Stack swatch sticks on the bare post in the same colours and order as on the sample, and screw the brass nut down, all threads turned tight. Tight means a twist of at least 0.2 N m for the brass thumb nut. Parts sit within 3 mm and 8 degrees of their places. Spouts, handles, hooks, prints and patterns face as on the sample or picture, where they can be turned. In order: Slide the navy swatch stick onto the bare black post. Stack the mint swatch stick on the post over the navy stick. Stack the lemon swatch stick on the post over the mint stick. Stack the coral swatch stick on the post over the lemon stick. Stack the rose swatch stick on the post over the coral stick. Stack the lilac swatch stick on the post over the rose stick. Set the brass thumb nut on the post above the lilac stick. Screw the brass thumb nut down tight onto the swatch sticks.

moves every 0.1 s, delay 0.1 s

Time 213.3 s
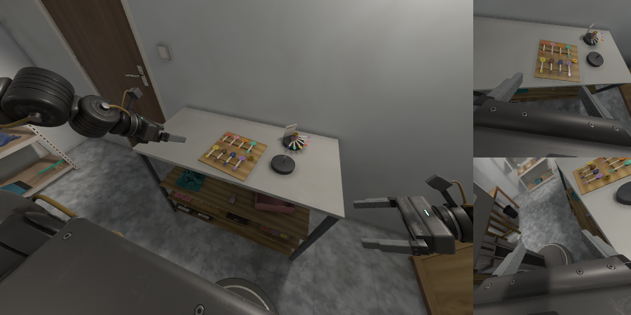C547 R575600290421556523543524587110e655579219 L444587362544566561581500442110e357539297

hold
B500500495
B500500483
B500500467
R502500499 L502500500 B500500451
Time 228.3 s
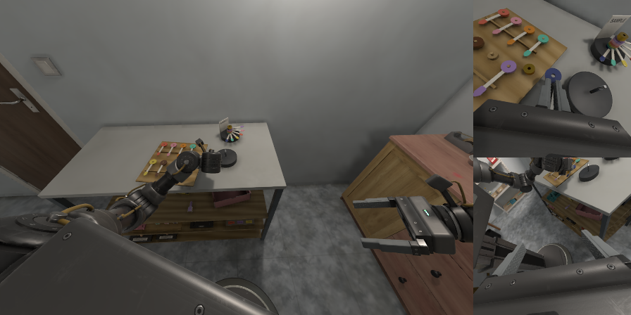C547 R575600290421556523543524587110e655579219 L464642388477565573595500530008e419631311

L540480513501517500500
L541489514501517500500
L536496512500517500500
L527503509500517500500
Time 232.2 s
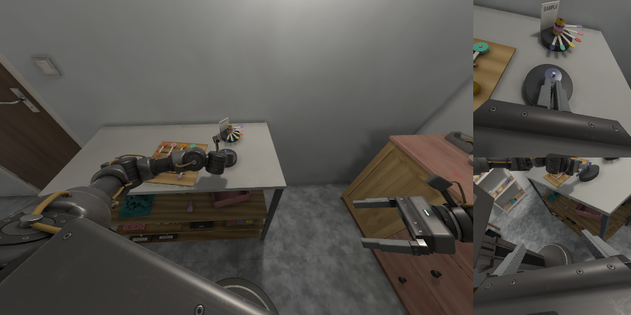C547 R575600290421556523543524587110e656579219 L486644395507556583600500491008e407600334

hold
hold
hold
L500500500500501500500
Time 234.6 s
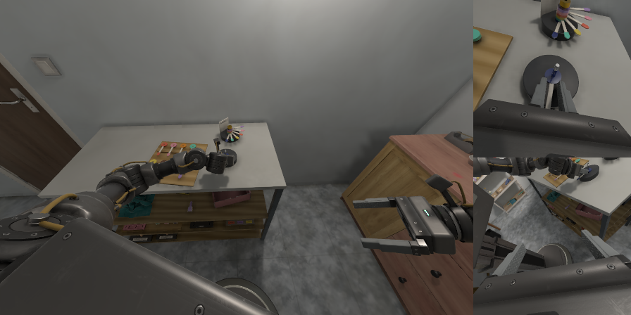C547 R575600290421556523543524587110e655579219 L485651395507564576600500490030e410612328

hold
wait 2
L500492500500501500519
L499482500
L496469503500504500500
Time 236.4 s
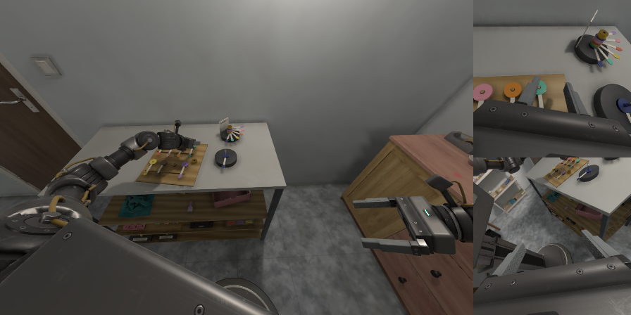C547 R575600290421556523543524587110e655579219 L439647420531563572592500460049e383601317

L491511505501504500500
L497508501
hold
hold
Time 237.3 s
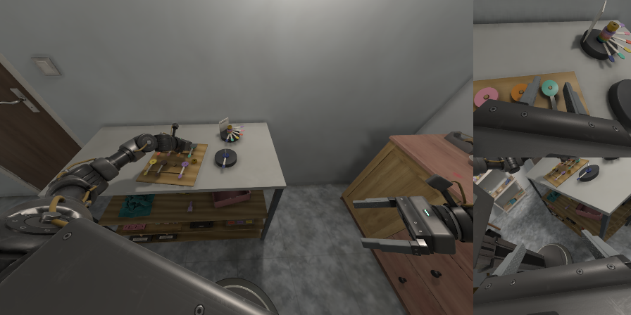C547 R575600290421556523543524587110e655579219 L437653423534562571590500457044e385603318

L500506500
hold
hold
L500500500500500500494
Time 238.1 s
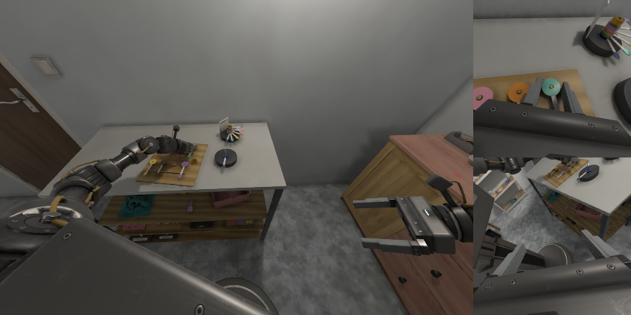C547 R575600290421556523543524587110e655579219 L437655423534562571590500456032e385604318

L500500500500500500494
hold
L499500500500500500494
hold
hold
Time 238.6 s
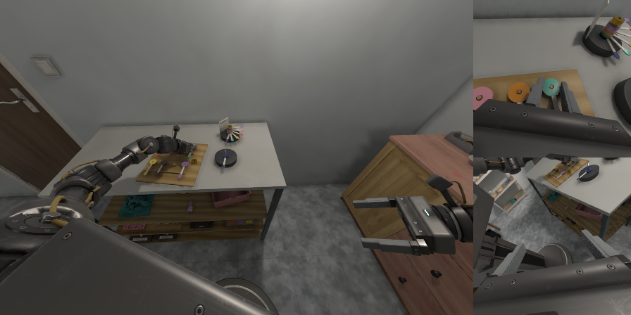C547 R575600290421556523543524587110e655579219 L437655423535562571590500456032e385604318

hold
L500491500
L502481499
L507466497
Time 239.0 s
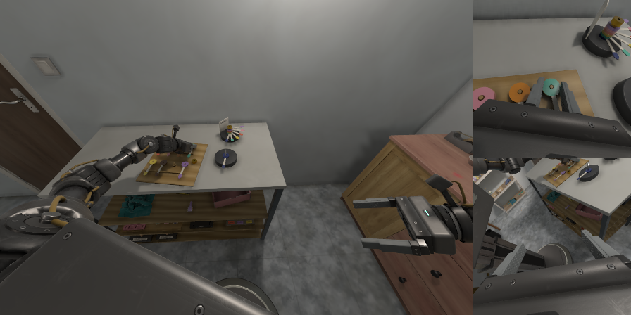C547 R575600290421556523543524587110e655579219 L437652423534562571590500456032e384602318

L516459493
L530460487500501500500e500493505
L544470480
L553481476
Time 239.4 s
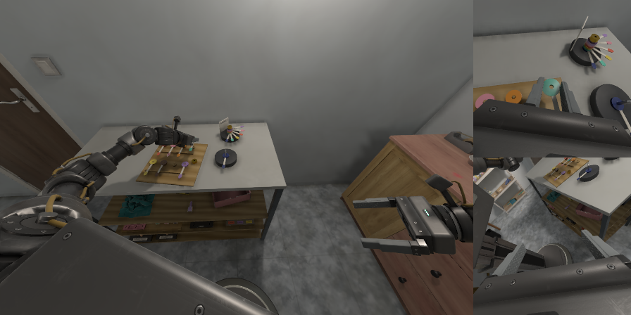C547 R575600290421556523543524587110e655579219 L447638418535562570590500456032e384599320

L556490475500501500500
L557496474
L557498475
L552500476500501499500
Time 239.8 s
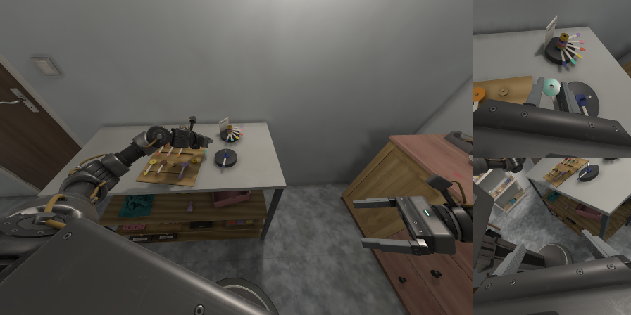C547 R575600290421556523543524587110e655579219 L469635408535562570589500455032e393604323

L546502479
L536505483500501500500
L527508488
L516510493500501500500
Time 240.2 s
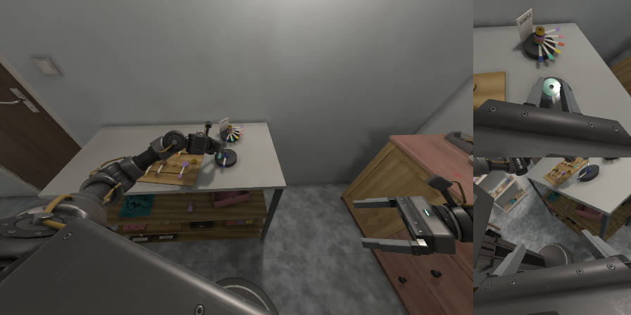C547 R575600290421556523543524587110e655579219 L484636402536562570589500454032e401609325

L506510497
L500506499
hold
hold
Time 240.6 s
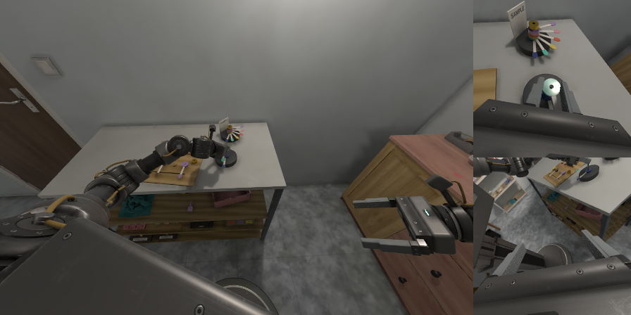C547 R575600290421556523543524587110e655579219 L486639401537561570589500453032e402611324

L500500500
hold
L500501500
L500503500501500500500
L500505500503500500500
L500505500504500500500
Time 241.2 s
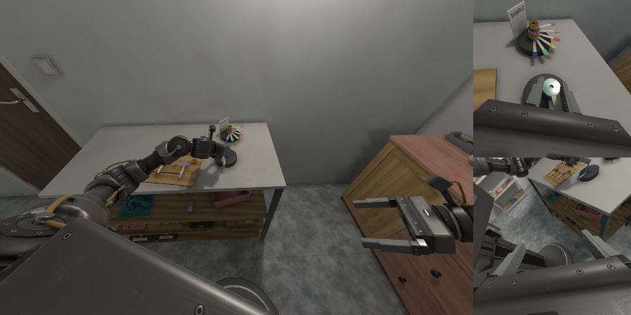C547 R575600290421556523543524587110e655579219 L486640401537561570588500453032e402611324

L500505499504500499500
L500505499504500499500
L500506499
L500505499502500500500
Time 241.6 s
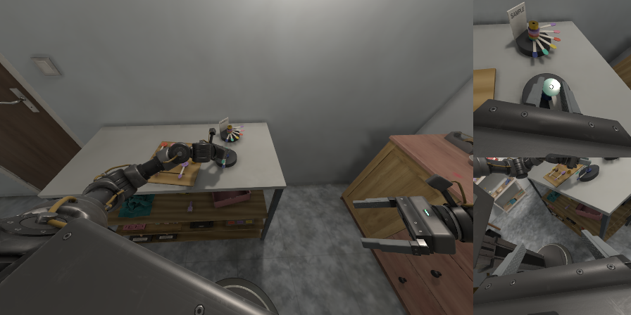C547 R575600290421556523543524587110e655579219 L486642401537557573589502454032e400613321

L500505499
L500506500
L500506500
L500506500499500500500
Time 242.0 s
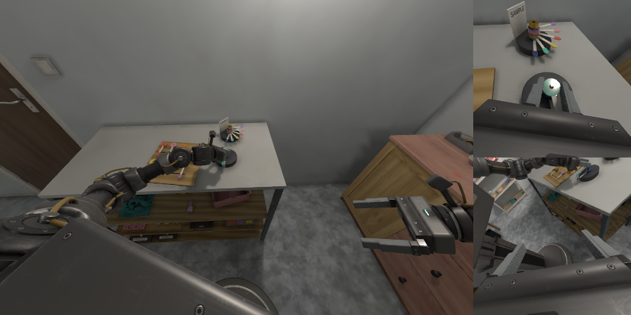C547 R575600290421556523543524587110e655579219 L486644401537556574588503454032e400614320

L500506500498500500500
L500506500497500500500
L500505500497500500500e504503500
L500505500497500501500
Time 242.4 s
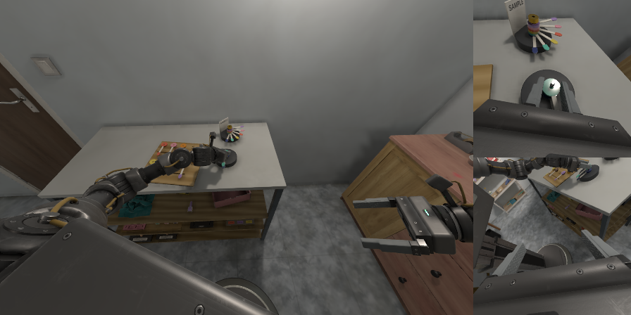C547 R575600290421556523543524587110e655579219 L486647401537558572589501454032e401615320

L500505500
L500505500498500500500
L500505500498500500500
L500506500498500500500
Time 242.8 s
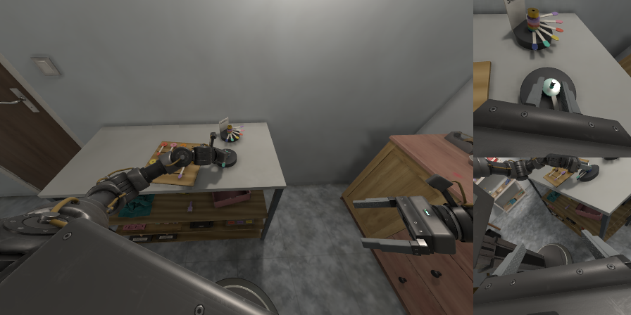C547 R575600290421556523543524587110e655579219 L486649401537561571589500453032e402615320

L500504500499500500517
L500502500499500500500
hold
hold
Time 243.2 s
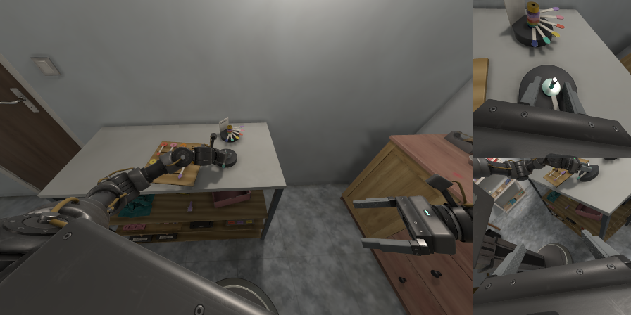C547 R575600290421556523543524587110e655579219 L486650401537562569588500453049e402615321

hold
hold
L500492500
L499482500500501500500
L492469499500503500500
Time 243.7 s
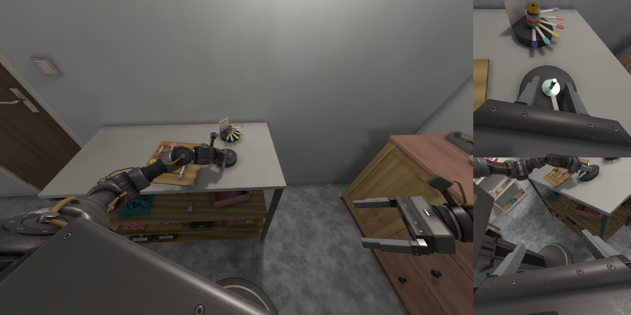C547 R575600290421556523543524587110e655579219 L486647401537562569588500453049e402614322

L481464498500506501500
L463471497499506501500
L448482495499506501500
L438495494499506500500
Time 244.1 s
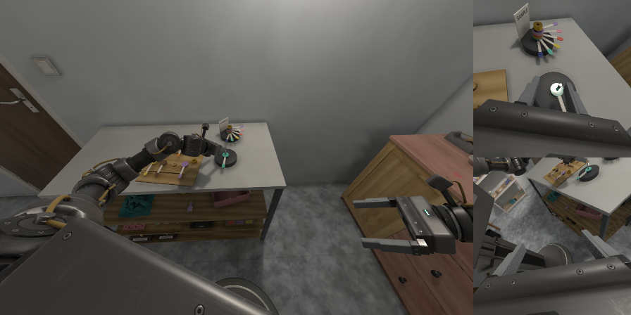C547 R575600290420556523542524587110e655579219 L473636400541563566585500447049e390605321

L437501494499507500500
L437505494499507500500
L439506494499507501500
L439507493500506501500
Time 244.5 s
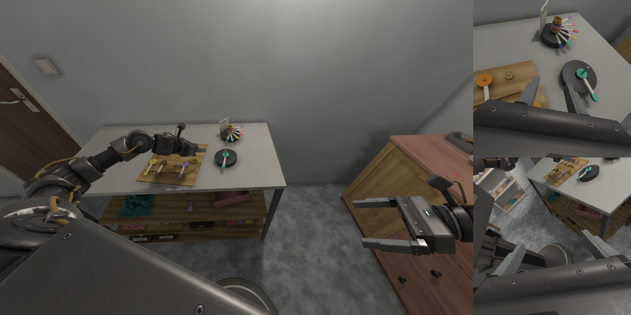C547 R575600290421556523543524587110e655579219 L449638397547564561579500439049e372593311

L438506494500506500500
L438507494499506500500
L437507494499506501500
L439509494499506501500
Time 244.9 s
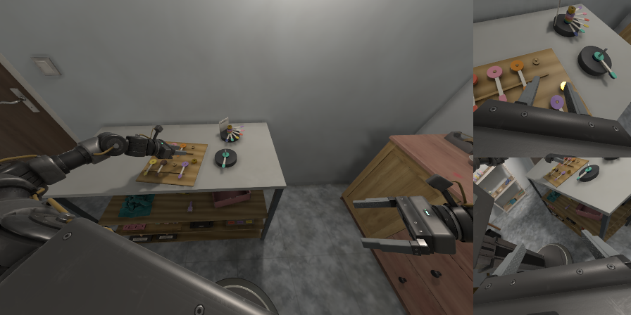C547 R575600290421556523543524587110e655579219 L425640395551564557574500433049e361580302

L439509494500507501500
L441510494500507500500
L444512494499506500500
L453513495499506500500
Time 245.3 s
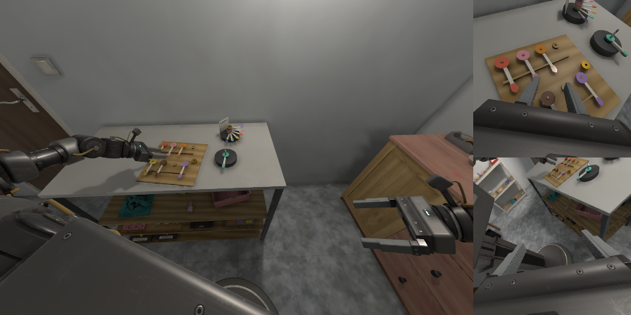C547 R575600290421556523543524587110e655579219 L402644392556565552568500427049e357571298

L463513496499506501500
L477513497500505501500
L487512499500503501500
L495508499
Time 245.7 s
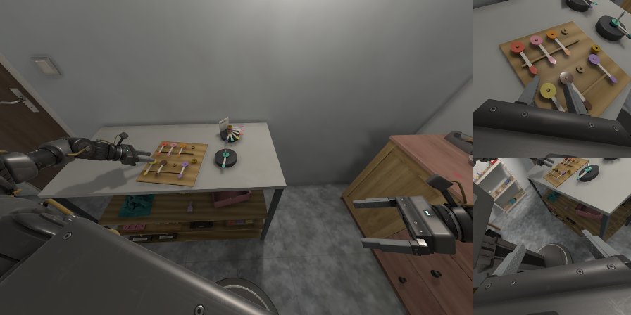C547 R575600290421556523543524587110e655579219 L391649391559566548563500422049e358574299

hold
hold
hold
L502506502500500500496
L503512503
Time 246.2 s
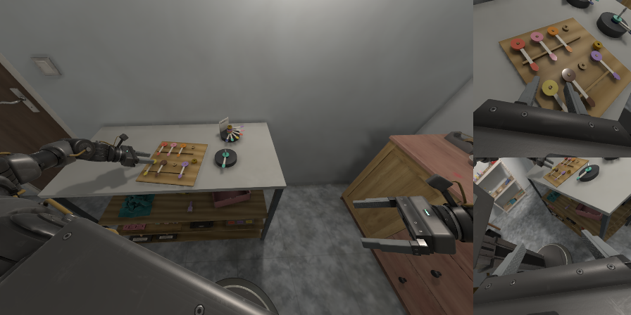C547 R575600290421556523543524587110e655579219 L390650391559566547563500422046e359575300

L504514502
L502511501
L501506500
hold
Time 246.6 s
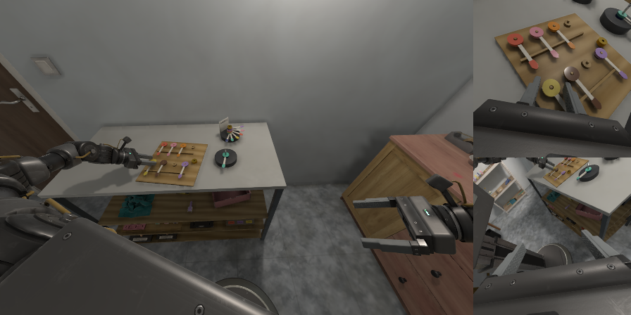C547 R575600290421556523543524587110e655579219 L391655392559566547563500422045e360579301

hold
L499500500500500500496
hold
hold
L500500500500500500496
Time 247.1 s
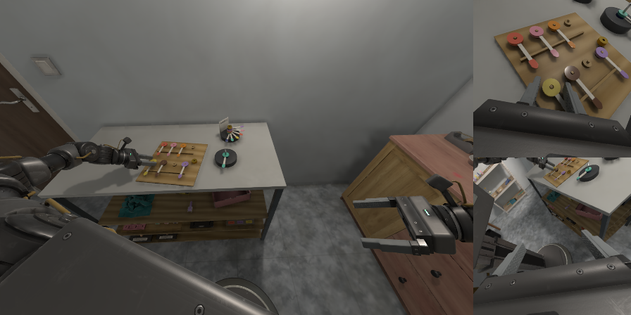C547 R575600290421556523543524587110e655579219 L391655392559566547563500422041e360579301

hold
L500500500500500500496
hold
L500500499500500500496
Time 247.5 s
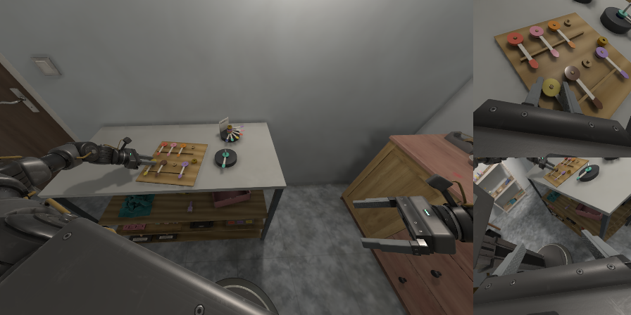C547 R575600290421556523543524587110e655579219 L391655392559566547563500422035e360580301

hold
L500500500500500500496
hold
hold
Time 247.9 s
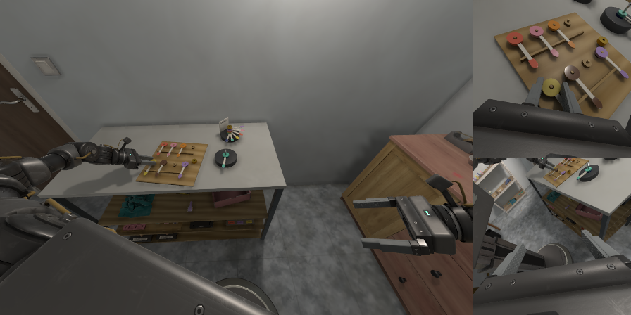C547 R575600290421556523543524587110e655579219 L391655392559566547563500422034e360580301

hold
L500492499
L501483500
L508470501
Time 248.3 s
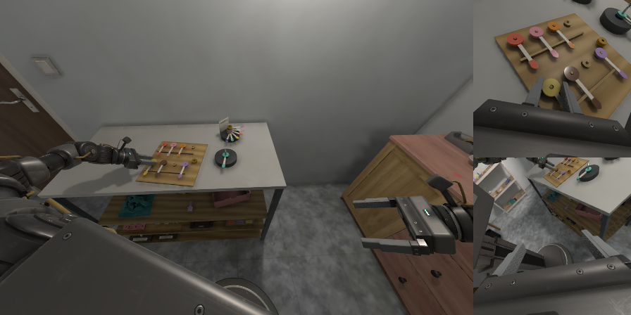C547 R575600290421556523543524587110e655579219 L391652391559566547563500422034e360577300

L517464501
L532464502
L545471503
L555479505
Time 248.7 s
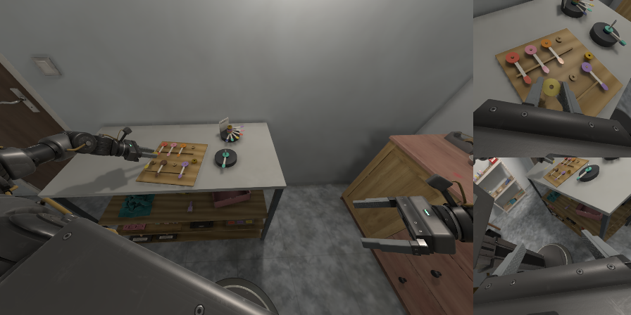C547 R575600290421556523543524587110e655579219 L402639393558566547563500422034e357570300

L558487506
L558493506
L558495505
L559497504
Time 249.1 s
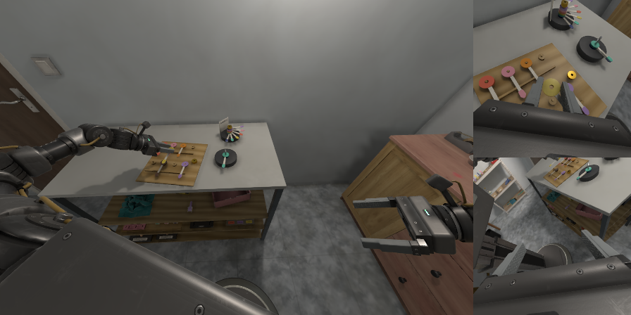C547 R575600290421556523543524587110e655579219 L425636395559566547563500422034e362578304

L559498505500499500500
L560499505
L559499506
L559499505
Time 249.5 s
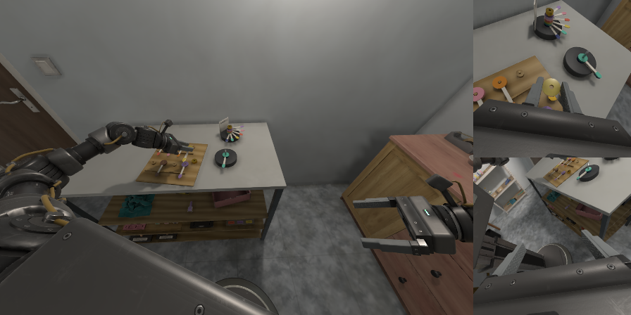C547 R575600290421556523543524587110e655579219 L448635397558566548563500423034e372589313

L559499505
L558499505
L556499505e540521523
L551501504
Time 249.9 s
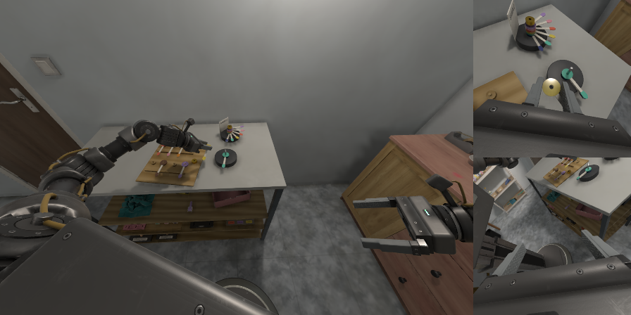C547 R575600290421556523543524587110e655579219 L471635399558566548563500422034e386597323

L544503503500499500500
L534506503
L525508502
L514509501
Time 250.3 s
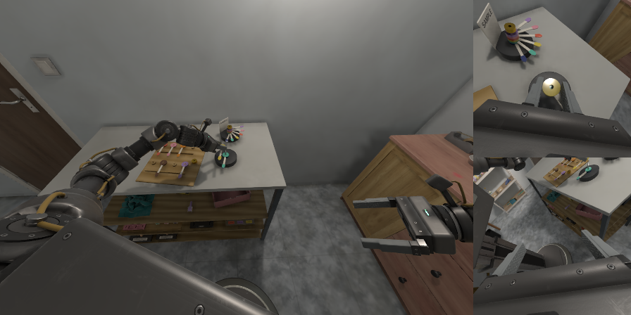C547 R575600290421556523543524587110e655579219 L485637400558566548564500423034e397602328

L505508500
hold
L499502500
hold
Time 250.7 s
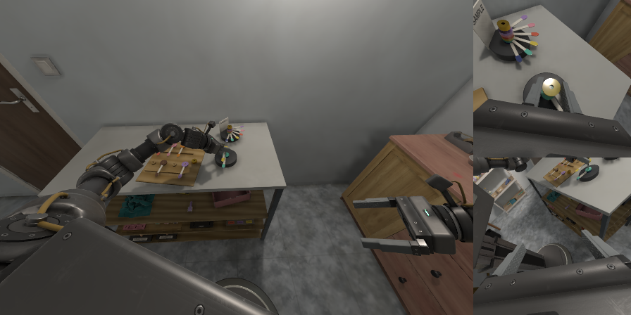C547 R575600290421556523543524587110e655579219 L487639401558566548564500423034e399603328

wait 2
L500501500
L500503500502500500500
L500505499503500499500
L500506499504500499500
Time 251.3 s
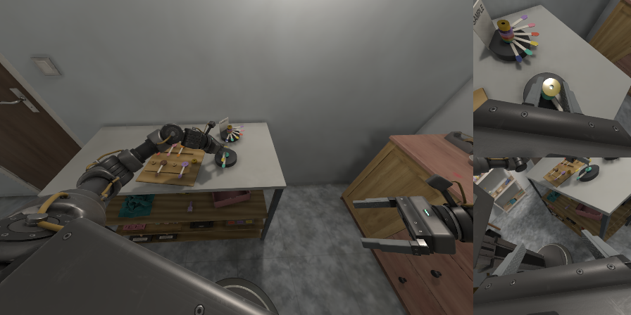C547 R575600290421556523543524587110e655579219 L487640401558565549564501423034e398604327

L499506499504500499500
L499506499504500500500
L500506499
L500506499502500500500
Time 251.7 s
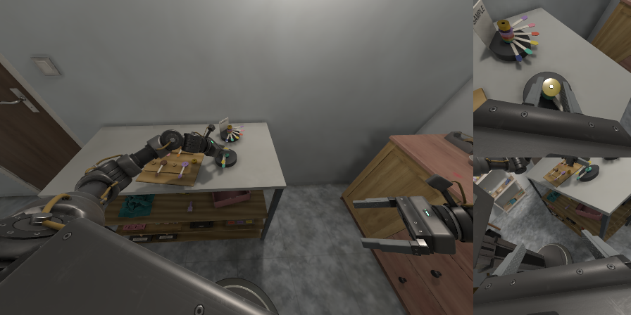C547 R575600290421556523543524587110e655579219 L486642400558562552564505423034e397606325

L500506500
L500506500499500500500
L500506500498500500500
L500506500498500500500
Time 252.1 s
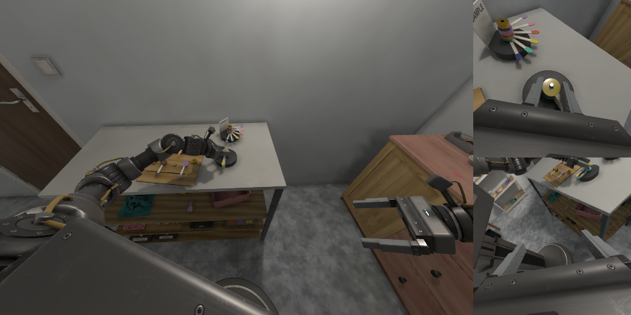C547 R575600290421556523543524587110e655579219 L486645400558562553564505423034e398607324

L500506500498500500500
L500505500497500500500
L500505500497500501500
L500506500497500501500
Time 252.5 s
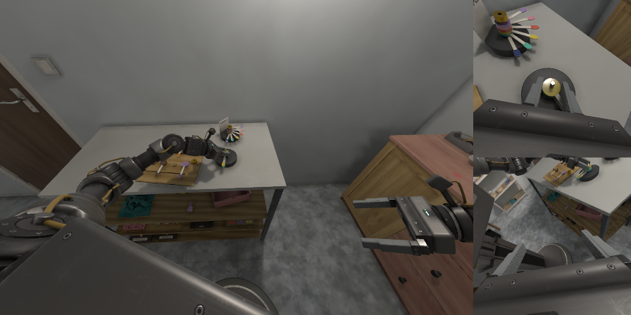C547 R575600290421556523543524587110e655579219 L486647400558563551564502423034e399608325

L500505500498500500514
L500503500
hold
hold
